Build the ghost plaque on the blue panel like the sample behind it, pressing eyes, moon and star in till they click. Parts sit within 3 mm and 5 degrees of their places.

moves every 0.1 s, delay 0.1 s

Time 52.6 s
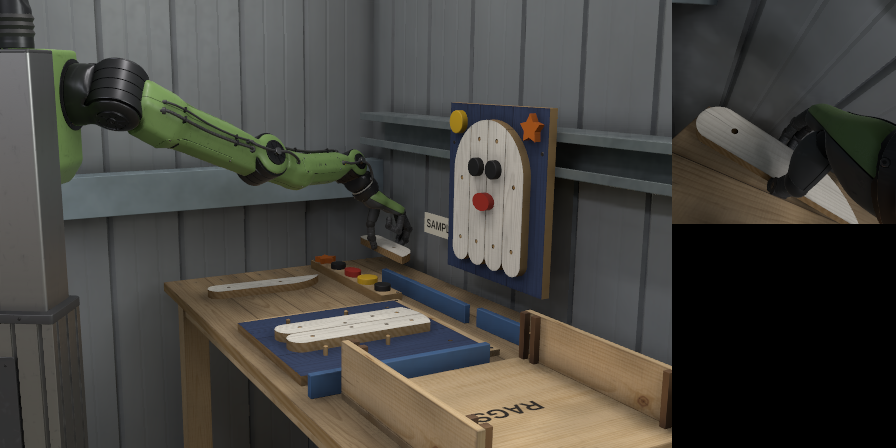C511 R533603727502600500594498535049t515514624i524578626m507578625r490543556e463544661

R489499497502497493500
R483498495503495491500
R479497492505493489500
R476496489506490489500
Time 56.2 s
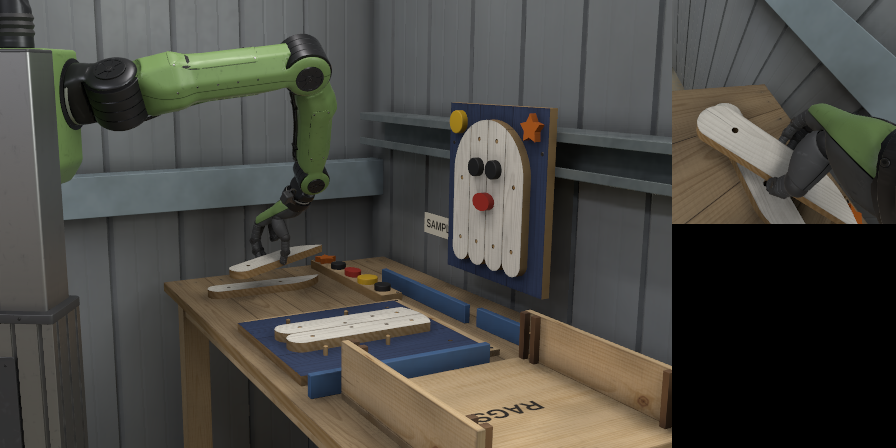C511 R465602688500600504418498558049t516514624i524578626m506578625r490543556e487497631

R494500496497493501500
R497500498t499509499i500495499
R499499499499499500500
R500499500
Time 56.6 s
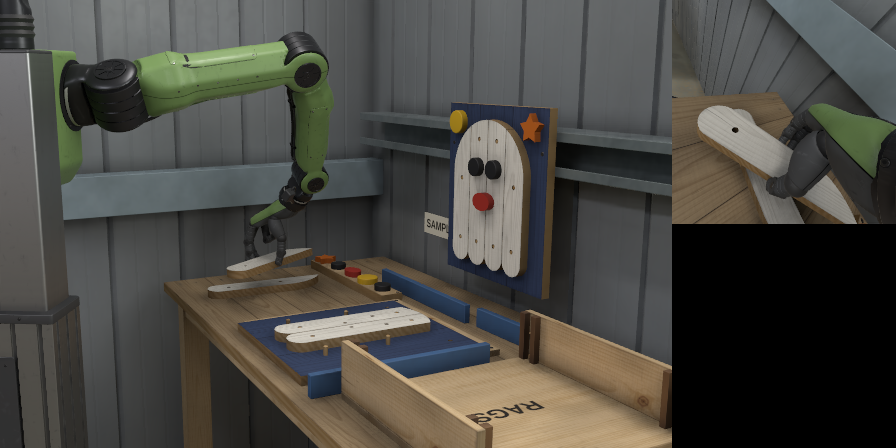C511 R463602686499600500414499550049t516514624i524578625m506578625r490543556e485495635

hold
hold
B500500493
B500500481
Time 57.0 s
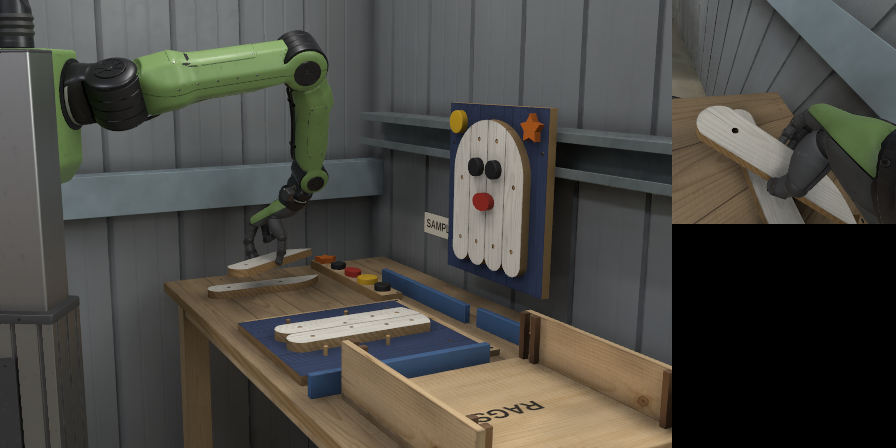C511 R463602686499600499414500550049t515514624i524578625m506578625r490543556e485495636

R501500500 B500500466
B500500454
B500500444
B500500436
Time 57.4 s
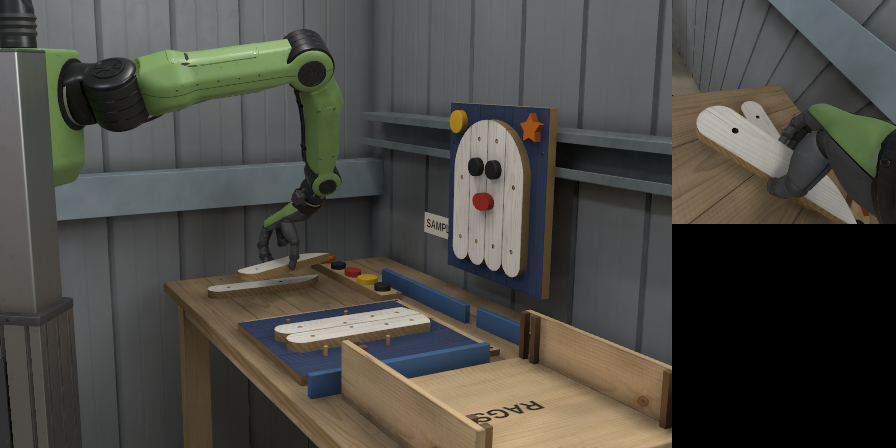C511 R473602674499600499420500560049t515514624i524578625m506578625r490543556e488495624

R500500500 B500500430
B500500427
B500500426
B500500429
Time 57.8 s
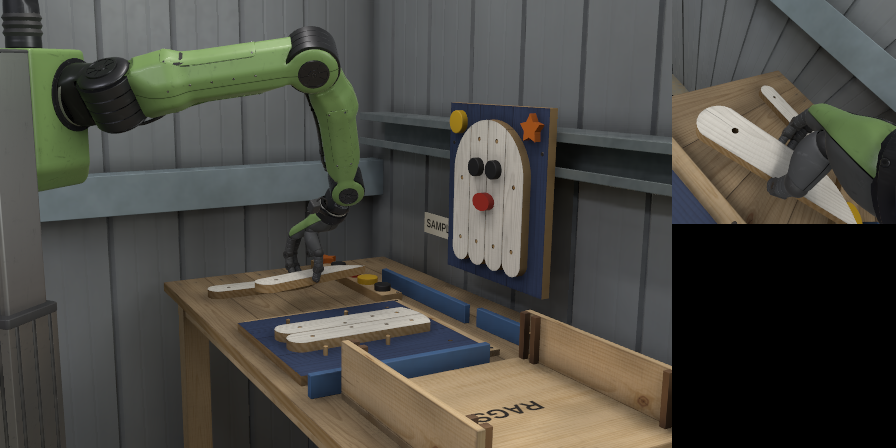C511 R488602648499600499435500576049t515514624i524578625m506578625r490543556e491495597

B500500433
B500500440
B500500450
B500500461
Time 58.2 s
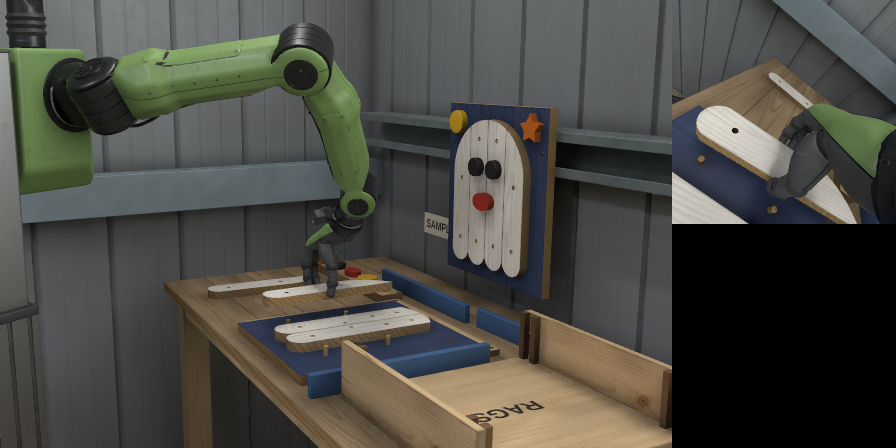C511 R496602622499600500451500587049t515514624i524578625m506578625r490543556e489495571

B500500474
B500500488
R499499502
hold
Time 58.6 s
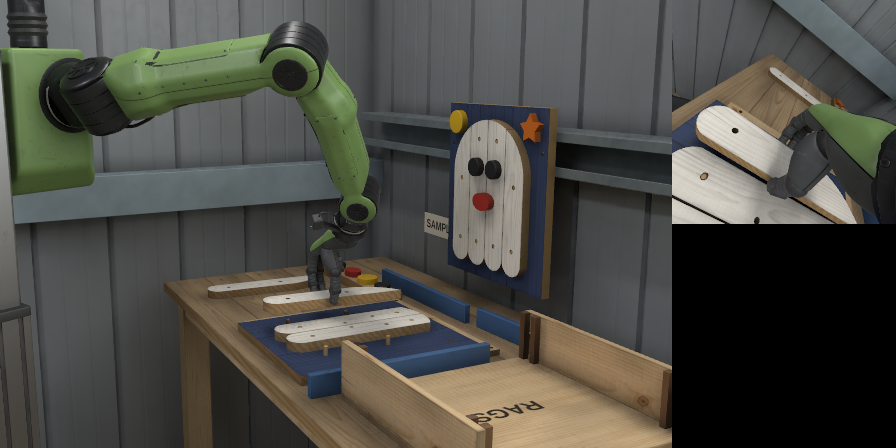C511 R497602613499600500457500590049t515514624i524578625m506578625r490543556e486495560

hold
R500500500
hold
hold
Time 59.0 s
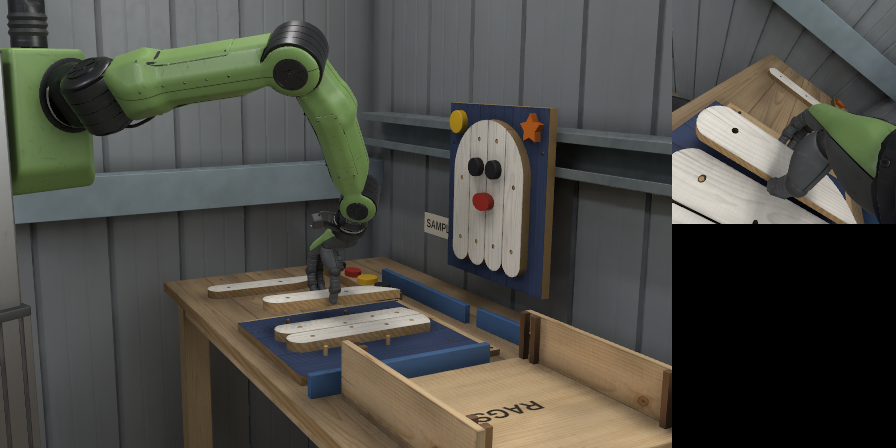C511 R497602614499600500457500590049t515514624i524578625m506578625r490543556e486495560

R500499501500500499500
R499499502501499498500
hold
hold
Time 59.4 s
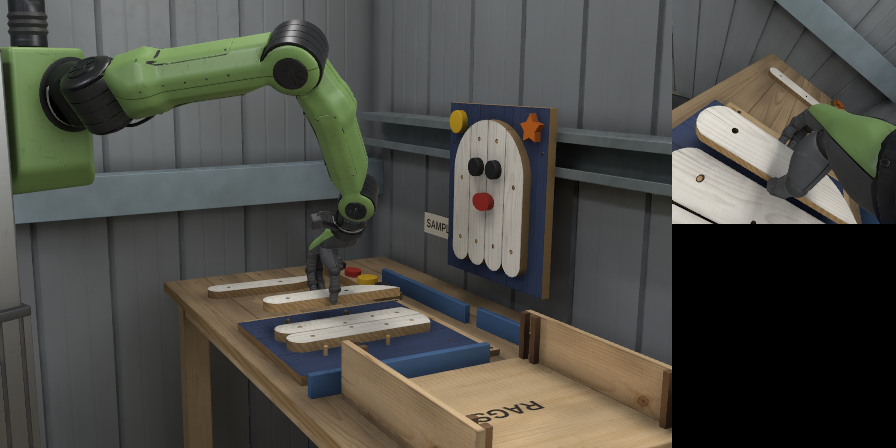C511 R497601614501600501456500590049t515514624i524578625m506578625r490543556e486494560

hold
R500502501e500503500
R500509501e500510500
R500515500e500516500
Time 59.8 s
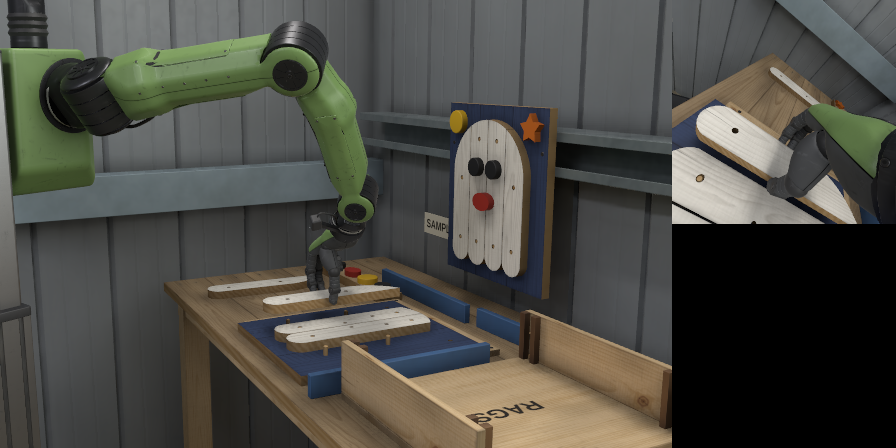C511 R497602614501600501456500590049t515514624i524578625m506578625r490543556e486495560

R500517500e500518500
R500513501e500514501
R500506501
hold
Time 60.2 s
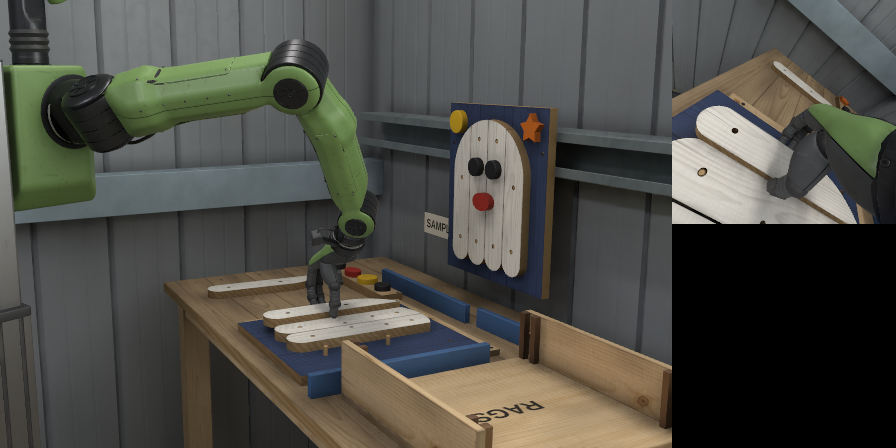C511 R497608615501600501456500590049t516513624i524577625m506577625r490543556e486502560

hold
hold
Rt499509500m501497500
Rt499504500i500498500m500498500
Rt500499500i500501500m499500500
